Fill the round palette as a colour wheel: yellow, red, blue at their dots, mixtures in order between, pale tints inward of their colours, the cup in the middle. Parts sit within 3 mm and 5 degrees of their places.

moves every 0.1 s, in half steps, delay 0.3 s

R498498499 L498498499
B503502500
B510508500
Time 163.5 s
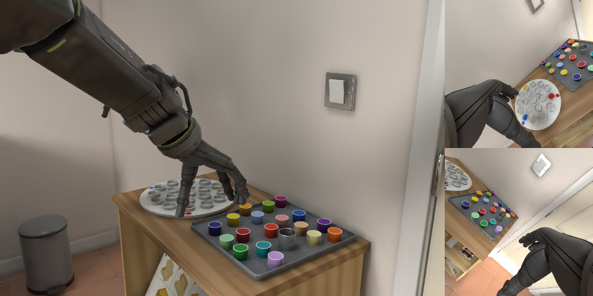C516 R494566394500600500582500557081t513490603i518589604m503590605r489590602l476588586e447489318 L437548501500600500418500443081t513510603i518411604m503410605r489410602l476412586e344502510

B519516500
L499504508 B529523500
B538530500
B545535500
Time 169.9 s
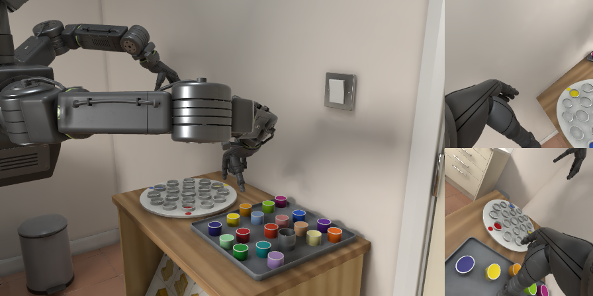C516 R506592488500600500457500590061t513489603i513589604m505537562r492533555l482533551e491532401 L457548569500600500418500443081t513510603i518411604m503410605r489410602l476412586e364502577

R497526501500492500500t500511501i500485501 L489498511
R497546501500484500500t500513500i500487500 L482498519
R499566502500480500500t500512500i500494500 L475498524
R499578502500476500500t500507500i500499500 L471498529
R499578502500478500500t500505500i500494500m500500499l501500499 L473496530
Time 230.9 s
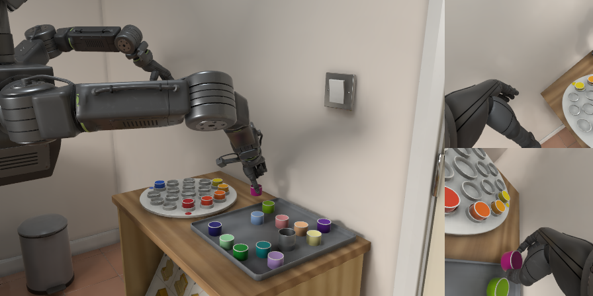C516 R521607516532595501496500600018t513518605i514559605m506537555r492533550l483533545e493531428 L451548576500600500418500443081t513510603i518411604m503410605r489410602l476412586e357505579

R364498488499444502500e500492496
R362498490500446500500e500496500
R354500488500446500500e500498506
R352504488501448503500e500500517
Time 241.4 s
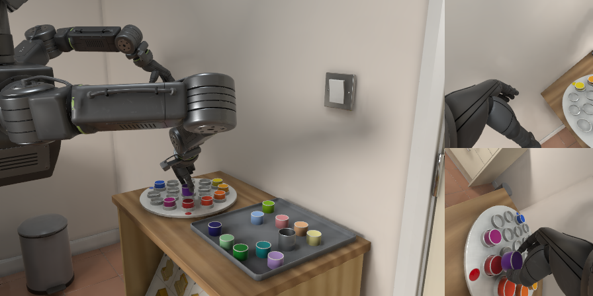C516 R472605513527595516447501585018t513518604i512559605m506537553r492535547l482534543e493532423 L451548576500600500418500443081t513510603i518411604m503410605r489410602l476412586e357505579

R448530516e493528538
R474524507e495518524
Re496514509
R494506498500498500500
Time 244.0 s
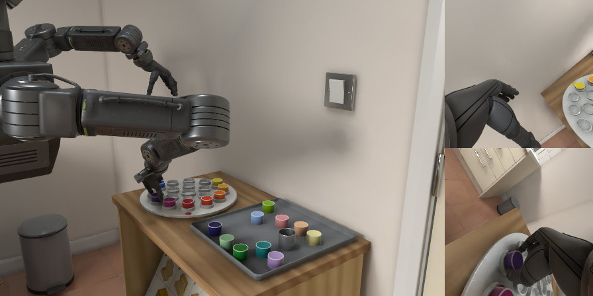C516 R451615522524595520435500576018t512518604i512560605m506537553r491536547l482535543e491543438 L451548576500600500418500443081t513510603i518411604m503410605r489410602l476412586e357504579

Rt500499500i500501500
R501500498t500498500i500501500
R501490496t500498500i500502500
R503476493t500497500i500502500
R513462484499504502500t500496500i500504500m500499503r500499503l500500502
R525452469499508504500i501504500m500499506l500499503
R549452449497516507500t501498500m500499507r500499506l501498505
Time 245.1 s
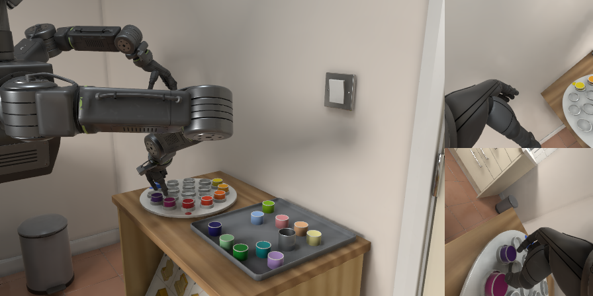C516 R456609517523596518439500579026t512512604i513567605m506536559r491534552l482533547e493538433 L450548576500600500418500443081t513510603i518411604m503410605r489410602l476412586e357504579

R589496409492542520500r500500502
R589498409492542520500l501500501
R589500407492542520500
R592502406492542520500r500499501
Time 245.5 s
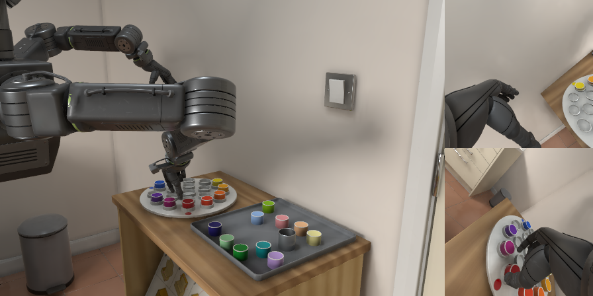C516 R469606503516598511455498589027t513512604i513567605m506536562r491534554l482533549e493532416 L451548576500600500418500443081t513510603i518411604m503410605r489410602l476412586e357504579

R591506403490540520500
R583512413491534516500
R571518425495526513500
R550526445497516507500
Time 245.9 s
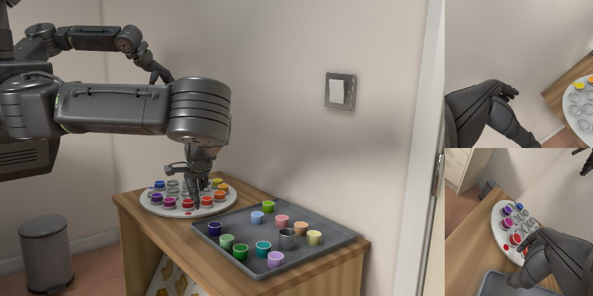C516 R483606489507600504476498597027t513512604i513567605m506536562r491534555l482533550e490531399 L451548576500600500418500443081t513510603i518411604m503410605r489410602l476412586e357504580

R532528463e495508485
R516522481
R506512491498502499500
hold
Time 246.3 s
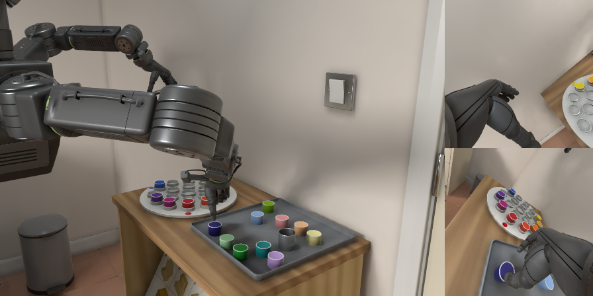C516 R494609477500600501490499599027t513512604i513567605m506536562r491534556l482533550e486533389 L451548576500600500418500443081t513510603i518411604m503410605r489410602l476412586e357504579

hold
hold
R498498499
hold
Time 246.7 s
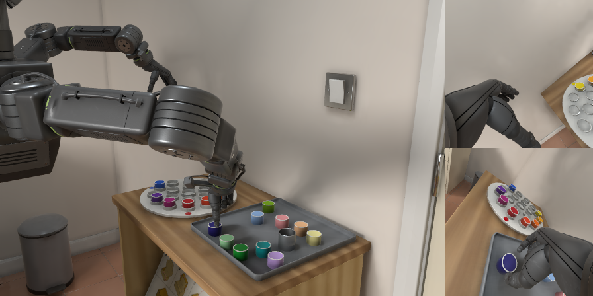C516 R495611476500600500491500600027t513512604i513567605m506536562r491534556l482533550e486533388 L451548576500600500418500443081t513510603i518411604m503410605r489410602l476412586e357504579

hold
hold
R497496501
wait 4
R497510501
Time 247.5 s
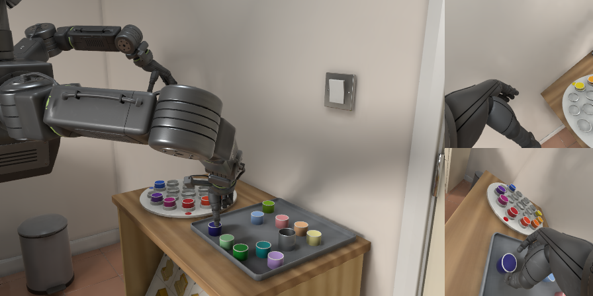C516 R495611476500600500491500600027t513512604i513567605m506536562r491534556l482533550e486533389 L451548576500600500418500443081t513510603i518411604m503410605r489410602l476412586e357504579

R496522500
R496532500
R496532500
R497522501
R498512499
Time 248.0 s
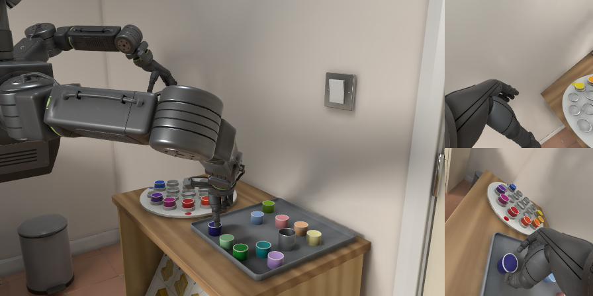C516 R495613476500600500491500600027t513512604i513567605m506536562r491534556l482533550e486533389 L451548576500600500418500443081t513510603i518411604m503410605r489410602l476412586e357504579

hold
hold
hold
R498500499t500503500i500497500
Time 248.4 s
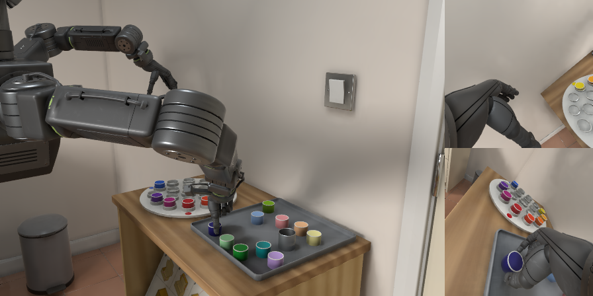C516 R495617476500600500491500600027t513512604i513567605m506536562r491534556l482533550e487535391 L451548576500600500418500443081t513510603i518411604m503410605r489410602l476412586e357504579

Rt500505500i500495500
hold
R498500499t500504500i500495500
Rt500504500i500496500
Ri500498500
R498498499i500497500
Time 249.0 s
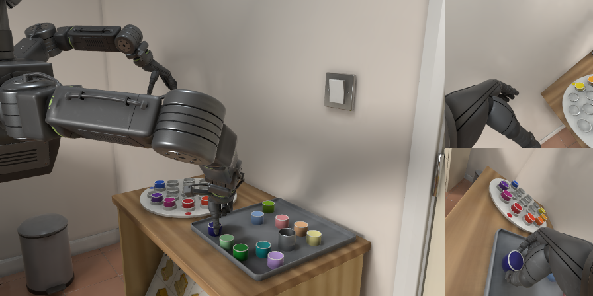C516 R495617476500600500491500600021t513516604i513563605m506536562r491534556l482533550e487535391 L451548576500600500418500443081t513510603i518411604m503410605r489410602l476412586e357504579

R497496501t501507499i501492499m500500498r500500498l500500498
R496486500t501509498i501489498m500500497
R494474504r500500497
R482456517500498500500t500512498i501488497m500500497l501500498
R469446535500494500500r500500498
R446448564500486500500m500500497r500500498l501500498
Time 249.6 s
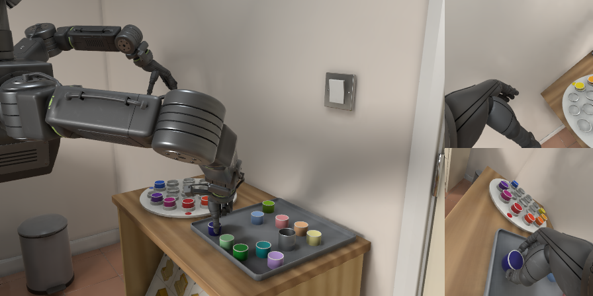C516 R495617476500600500491500600018t513518604i513560606m506536560r491534554l482533548e487535391 L451548576500600500418500443081t513510603i518411604m503410605r489410602l476412586e357504579

R425458589500480500500t501513497i502488497r500500498l500500498
R409472608500474500500m500500497r500500498
R401484617500468500500r500500498l500500498e532494623
R398492620502464501500e526494638
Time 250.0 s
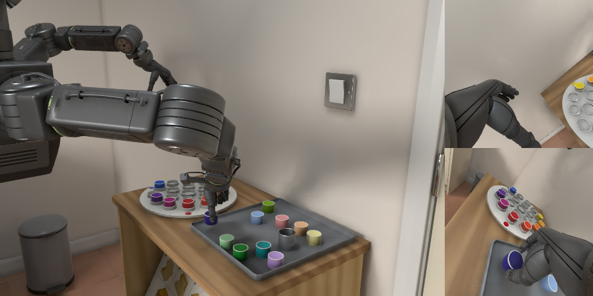C516 R491610481500600500489500599017t512518604i512559605m506536557r492533552l483533546e487533392 L451548576500600500418500443081t513510603i518411604m503410605r489410602l476412586e357504579

R397496622502462501500m500501498r500501498l500501499
R397498622502462501500
R395498622502464501500
R395500622502464501500e485518649
